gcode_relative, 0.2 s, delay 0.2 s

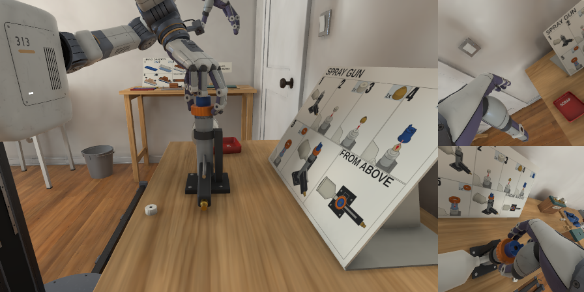R 491 -57 187, 1 0 -100, 76 -65 1, 58, tips 15 10 124, 23 83 125, 6 83 125, -10 41 66, -22 39 59. L 536 322 378, 0 0 -100, -100 0 0, 96, tips 15 12 123, 21 -106 124, 4 -106 125, -13 -107 122, -28 -104 102. Camera 505 -605 276, 3 95 -31, 100 -3 -1

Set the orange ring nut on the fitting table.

T1 G91 G1 X-0.6 Y0.0 Z0.1 A0.1 B0.3 C-22.5 S57.9
T2 G91 G1 X0.0 Y-0.2 Z0.0
